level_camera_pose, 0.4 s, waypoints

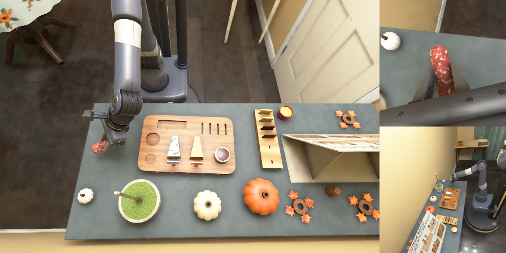R -285 660 231, -53 81 -27, -45 1 90, 32. Base. Camera 734, 2 91 41, 100 -2 0
R429665308447581473455501590032 B500500500

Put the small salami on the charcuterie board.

R438656310463580453421500562027
